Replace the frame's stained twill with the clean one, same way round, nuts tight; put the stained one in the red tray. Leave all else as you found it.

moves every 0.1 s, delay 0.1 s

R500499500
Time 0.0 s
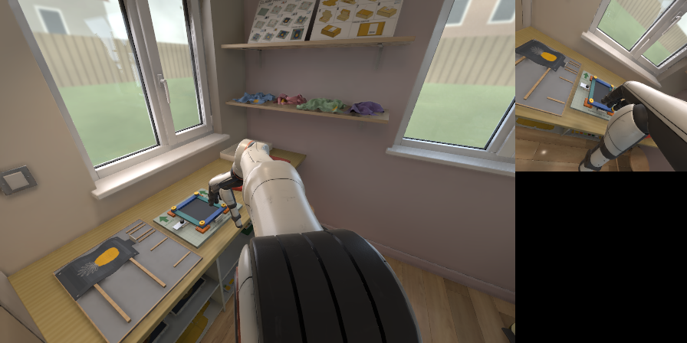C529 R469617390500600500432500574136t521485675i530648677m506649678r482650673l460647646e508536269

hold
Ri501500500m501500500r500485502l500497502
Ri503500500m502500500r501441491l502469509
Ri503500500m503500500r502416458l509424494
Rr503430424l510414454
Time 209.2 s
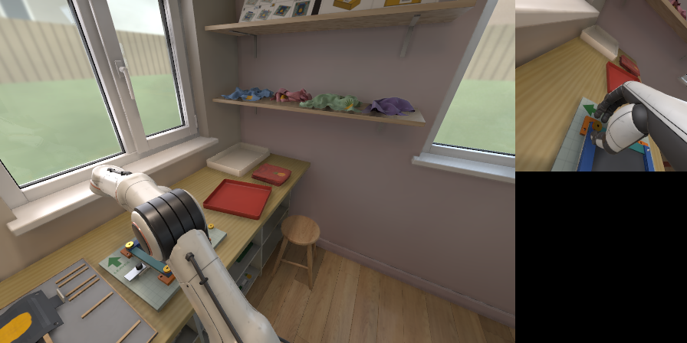C529 R399642412499600501566500575030t521541676i534592678m509592677r486557594l470556585e461560316

R500501499499517499500
R500501499499505499500
R501499499
hold
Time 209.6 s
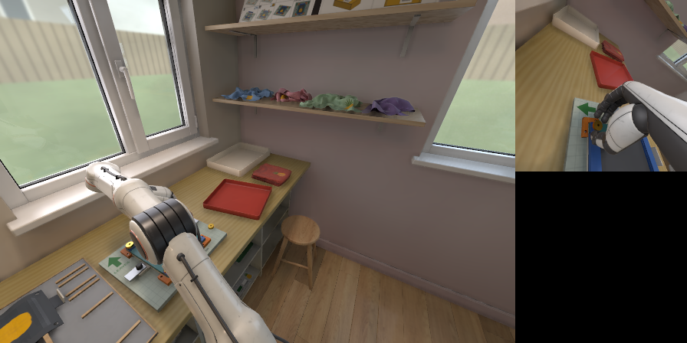C529 R399643412500600500581500559030t521541676i534592678m509592677r486557594l470556585e454570322

Rt500503500i500497500m500497500
Rt500508500i500496500m500492500
R502499499t500509500i500496500m500496500
Rt500498500i500495500m500496500
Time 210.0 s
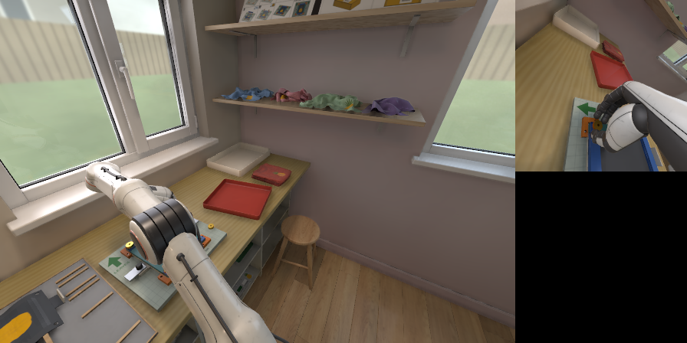C529 R399643412500600500581500559021t521545676i534589678m509587678r486557594l470556585e454570322

Rt500499500i499500500m500499500
Rt500506498i499497499m500497499r500500498l500500498
Rt501512497i499496498m500496498r500500496l501500496
Rt500508498i500497499m500498499r500500496
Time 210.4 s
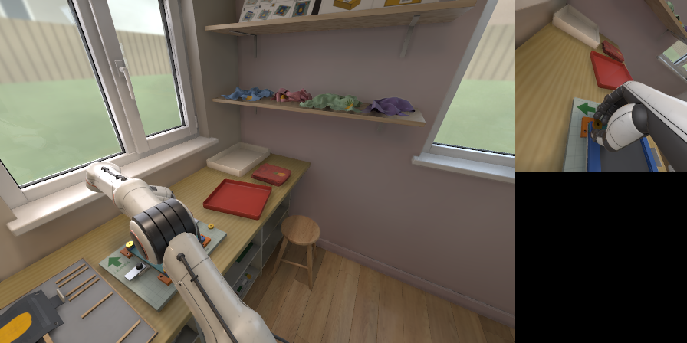C529 R399643412500600500581500559018t522547676i533587678m509585677r486557592l470556583e454570321

Rt500508498i500497499m500498499r500500496l501501496
R501499500t500509498i499496499m500497499r500500496l501501496
Rt501511497i499495498r500501496
Rm500496498r500501496l500501497
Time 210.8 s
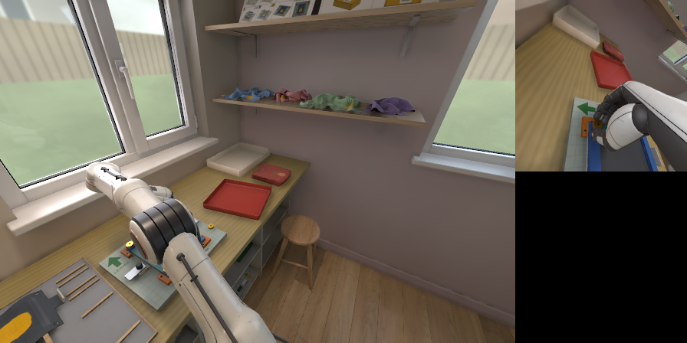C529 R399643412500600500581500559017t522547676i533587678m509585677r486557587l470557578e454570322

R501499500500496500500t501511497i499494498m500495498r500501496l500501497
R501499500500482500500r500501496l500501497
R501499499500470500500t501512497r500501496l500501497
R501498499500465501500t501513496i499493498
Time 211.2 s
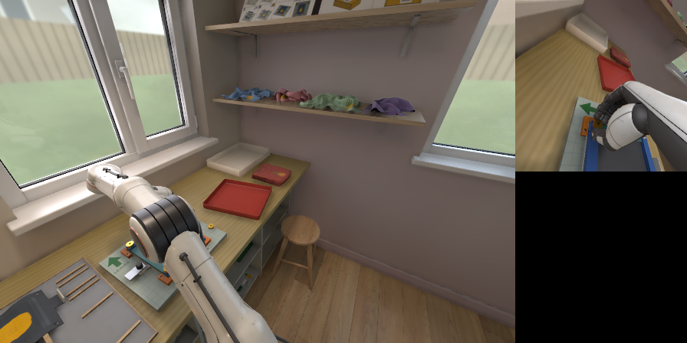C529 R399643412501600500564500577017t522548676i533587677m509584677r486558582l470558574e459563317

R501499499500461501500t501515496m499494498r499502498l500501498
R501499499500458502500i499492498
R501498499500460502500r499502499
R501499499501463502500
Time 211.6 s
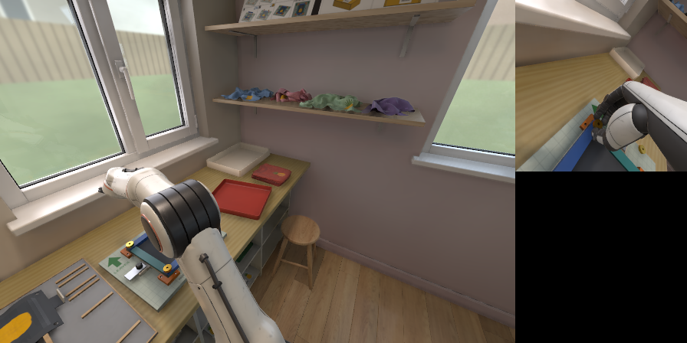C529 R399643412501600499516501599016t522548676i534587677m508584677r486560580l469559572e469553312

R501499499501464502500
R501499499500469502500
R502499500500475501500
R502499500500478501500
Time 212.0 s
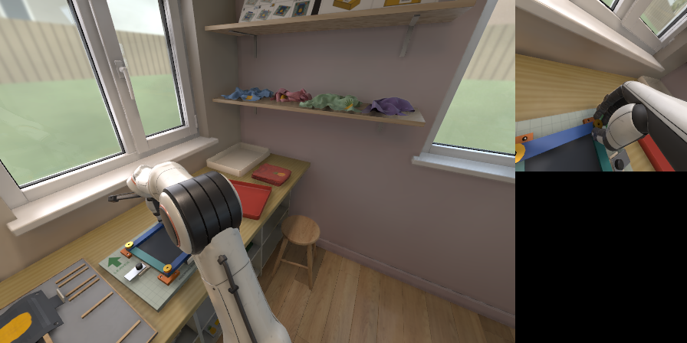C529 R399643412501600500467501594016t522548676i534587678m508584677r486560580l469559572e478547309

R502499500500479501500
R502499500500480502500
R501499500500480502500
R501499500499479501500
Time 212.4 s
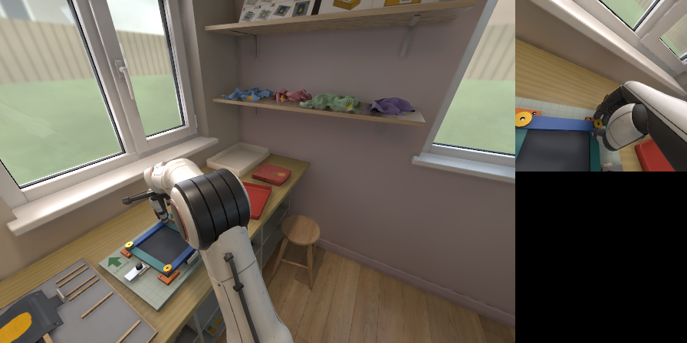C529 R399643412501600501436500576016t522548676i534587678m508584677r486560580l469559572e482546310

R501499500499479500500
R501499500499479501500
R501499500499479501500
R501499500499476501500
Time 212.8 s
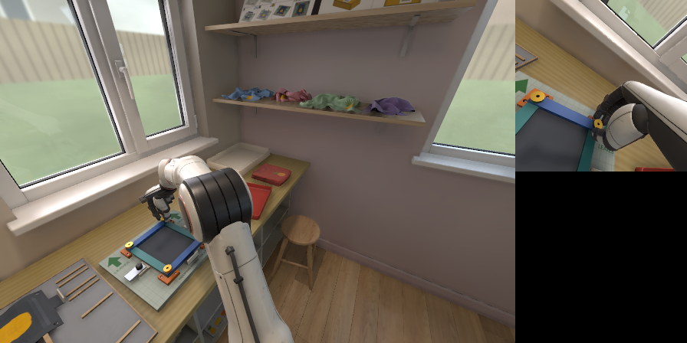C529 R399643412501600500415501552016t522548676i534587678m508584677r486560580l469559572e482549315

R501499500499472501500
R501499500499469501500
R501500500499467501500
R500500499499464501500
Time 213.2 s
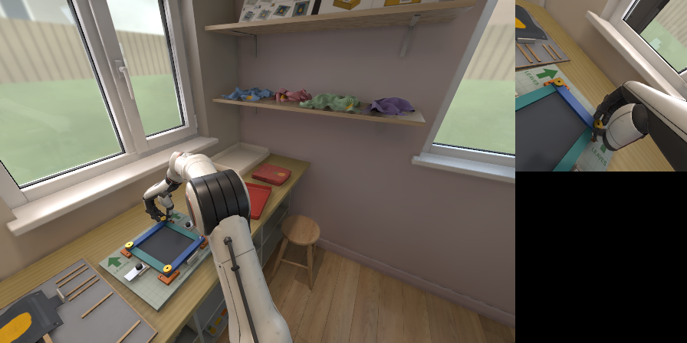C529 R399643412501600501401500515016t522548676i534587678m508584677r486560580l469559572e481553322

R500500499498462501500
R500499499498471500500
R501497499498487500500
R501496498
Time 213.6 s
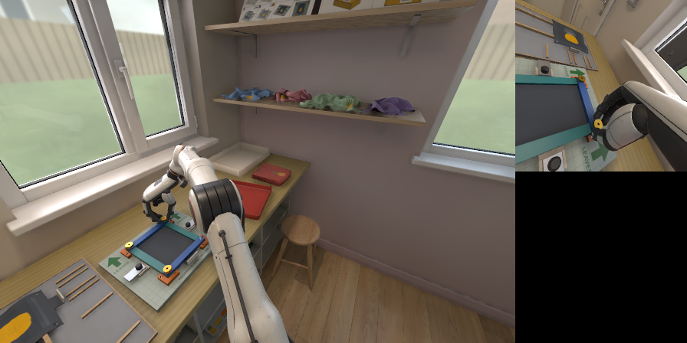C529 R399642412500600501405500469016t521548676i534587678m508584677r486560580l469559572e477567336

hold
R500497499
hold
hold
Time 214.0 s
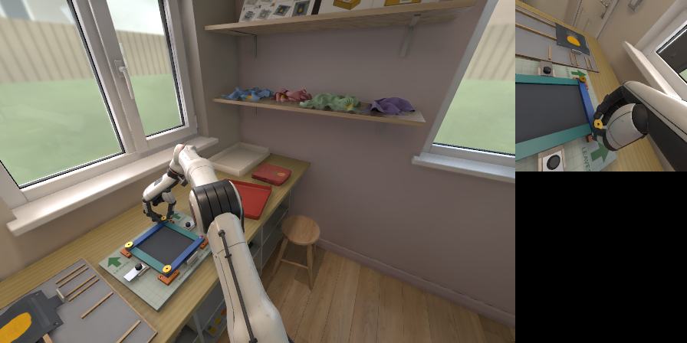C529 R399642412500600500405500469016t521548676i534587678m508584677r486560580l469559572e477567336

hold
R501499499t501507498i499496499m500497499
R501500499t500499500i500501500m500501500
R501500499
R501499499500503500500t500499500i500502500m500502500
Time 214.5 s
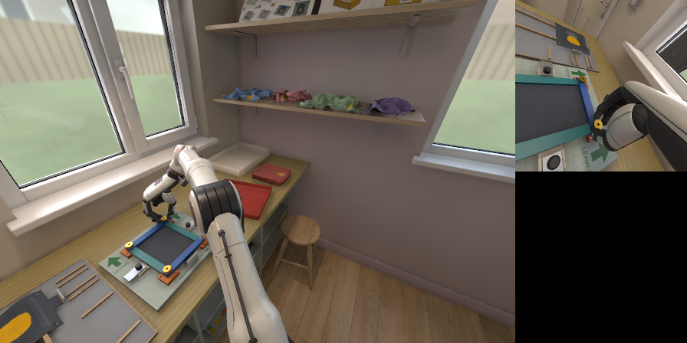C529 R399642412500600500405500469019t521547676i534588678m508585677r486560580l469559572e477567336

R501499499500517500500t500498500i500502500m500502500
R500499499501531500500t500497500i500503500m500503500
R501498498501537500500t500496500i500503500m500503500
R501498499501535500500i500501500m500504500r500500504l501498504
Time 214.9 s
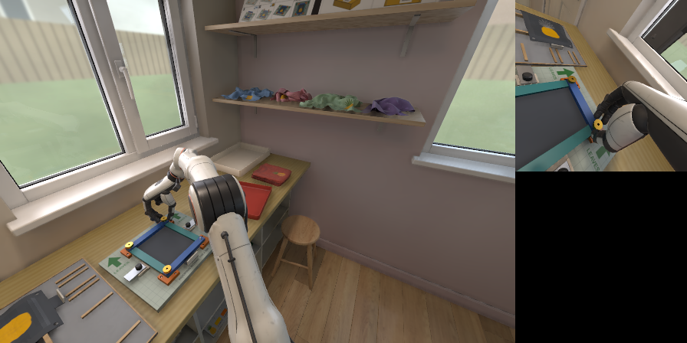C529 R399643412500600499400500500024t521544676i534590678m508588677r486560580l469559572e479560330

R500499499502532500500i500501500r500498505l500498504
R500499499502531500500t501499500m501502500r501496506l500498508
R501498499502527500500r501498508l500498506
R501498499502523500500t500499500r500499506l501500504
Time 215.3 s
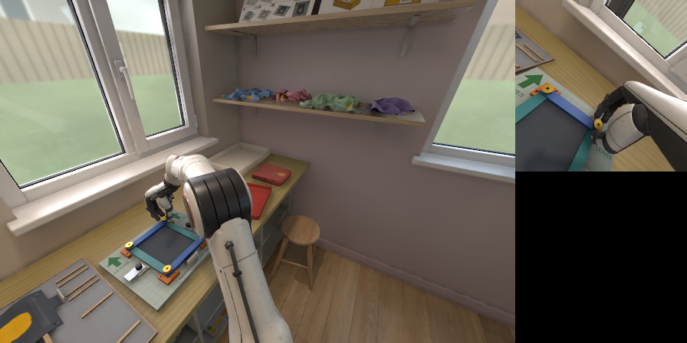C529 R399643412500600499412500547029t521542676i534592678m509592677r486557586l469557579e482550318

R500499499501522500500r499501505l501500502
R500499499501522500500r499500503l501500502
R500498499501521499500r500500503l500500502
R500498499501521499500l500500502
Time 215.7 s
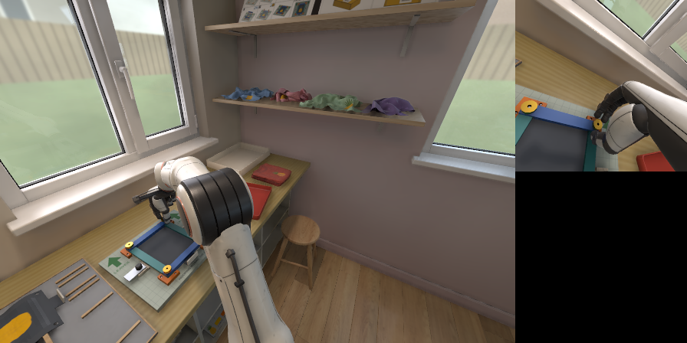C529 R399643412499600499435501576030t521541676i534592678m509592677r486557593l469556583e482546311

R499498499501521499500l501499502
R499499499501521499500l501499501
R500499499501521499500
R500499499501521499500
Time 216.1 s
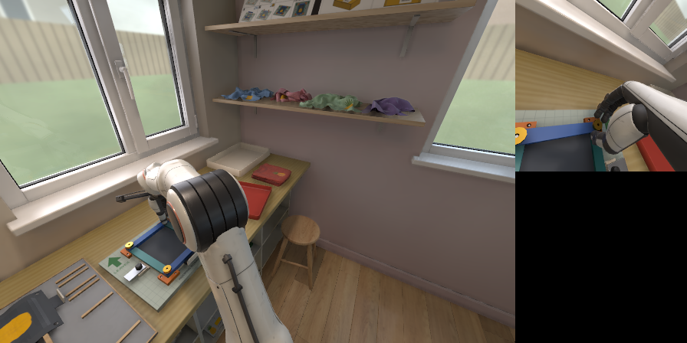C529 R399642411499600499463500593030t521541676i534592678m509592677r486557594l470555585e480546308

R500500500501527499500
R500500500501533499500
R500499500501535499500
R500498500500538499500
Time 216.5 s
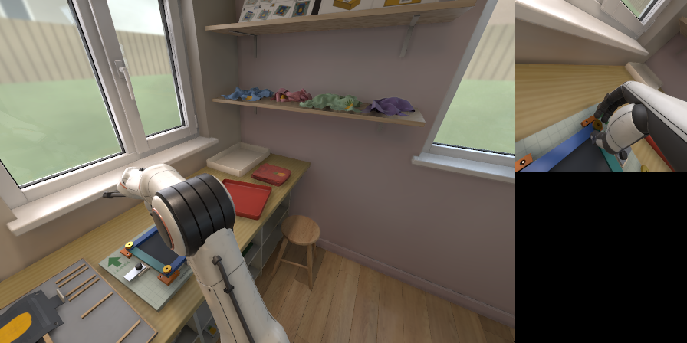C529 R399643412499600500502500600030t521541676i534592678m509592677r486557594l470555585e476548309

R500499500500541498500
R500500500500540498500
R500501500500538498500
R501500500500536498500
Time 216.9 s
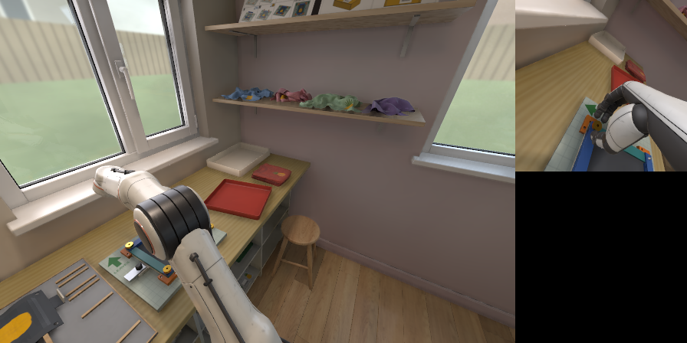C529 R399642412499600501558500581030t521541676i534592678m509592677r486557594l470555585e463557314

R500501499499527499500
R500501499499513499500
hold
hold
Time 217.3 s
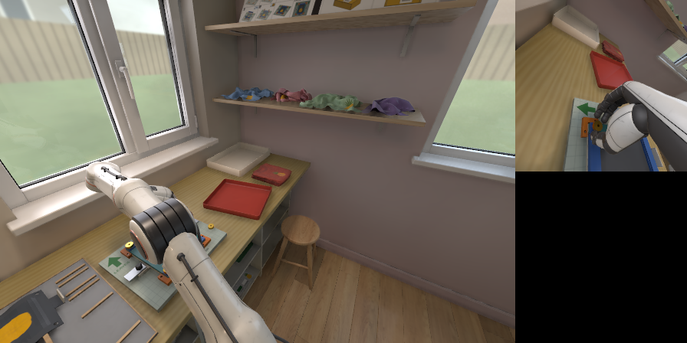C529 R399642412500600500581500559030t521541676i534592678m509592677r486557594l470555585e454570321

R501499499500500500500t500502500i500498500m500498500
R501499498t500504500i500493500m500496500
Rt500504500i500494500
Rt500504500m500496500
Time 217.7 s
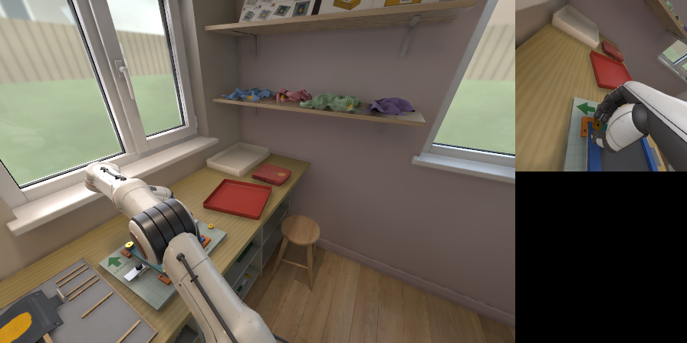C529 R399642411500600500581500559022t521544676i534587678m509588677r486557594l470555585e454570321

Rt500504500i500496500m500496500
R501499500500497500500t500499500i499500500m500496500
R501499500500485500500t500502500i499499500m499500500
R501499500500472500500t501509498i499496499m500498499r500500497l500501498
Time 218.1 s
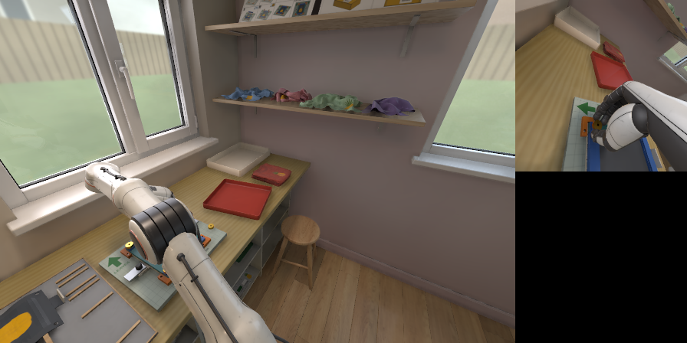C529 R399643411501600500578499563020t521544677i533586678m509585678r486557594l470555585e454569321

R501499499500466501500t501516496i499493498m500496498r500500496l501500496
R502499499500461501500t501517494i499492497m500494497r500500496l501501496
R502498499500459501500t501516495r500500496l501501496
R501498499500460502500t501516495i499490497m499492497r500500496l501501496
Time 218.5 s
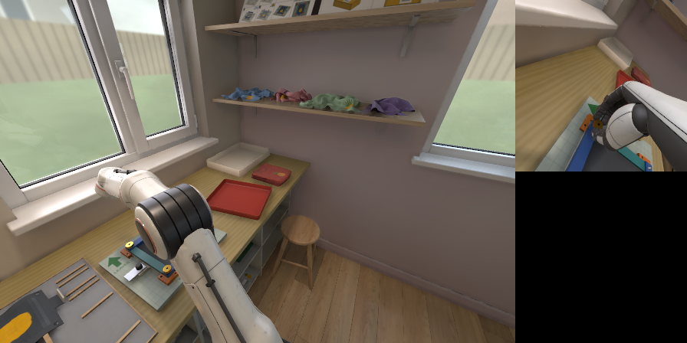C529 R399643411501600499534500594016t521548676i533585678m509585677r486557590l470556581e465556313

R501498499500462502500r500500496
R502498499501464502500r500501496l500501497
R501498499501468502500r500501496l500501497
R501498500500474502500
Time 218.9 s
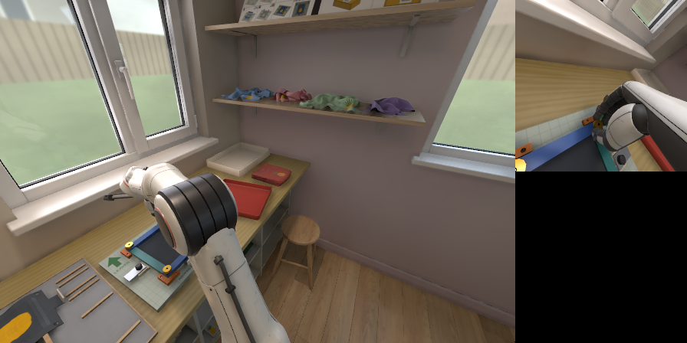C529 R399643411501600500478500598016t521548676i534585678m508585677r486557585l470558576e476548308

R502498500500478502500t503516496r499501497l500501497
R502498500500479501500
R501498500500479501500r499502498
R501499500500480501500
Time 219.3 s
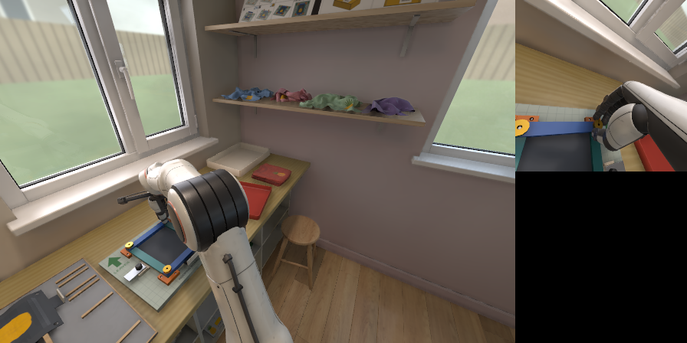C529 R399643411501600500443500582016t521548676i534585678m508584677r486559581l469559573e482546309

R502499500499480501500
R501499500499479501500r500502498l500501499
R501499500499478502500
R501498500499479502500
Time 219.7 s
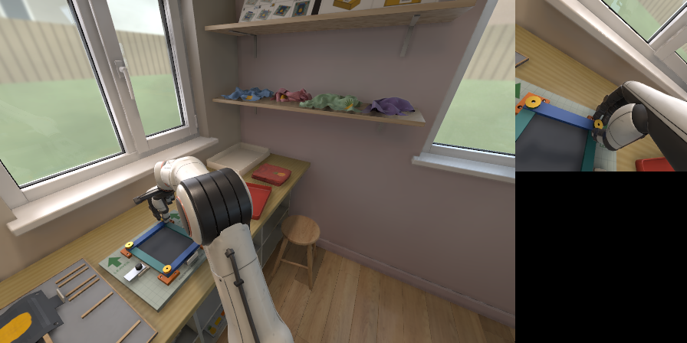C529 R399643411501600500422501563016t521548676i534585678m508584677r486560580l469559572e482547312

R501499500499477501500
R501499500500473501500
R501499500499469501500
R501498500499468501500
